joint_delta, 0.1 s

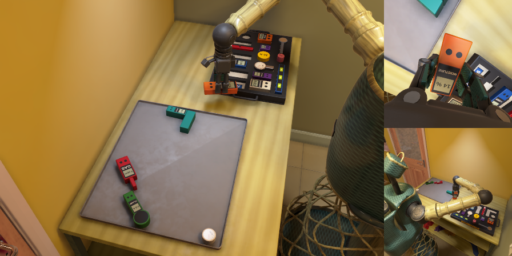R joints 113 47 65 117 101 76 40, 651 -169 922, 0 1 -100, 43 -90 -1, 52. Torso joints 579. Base. Camera 326 936 1899, 26 -63 -73, -93 -38 0

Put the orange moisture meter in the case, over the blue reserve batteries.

R510547485505493513550494 B500500500
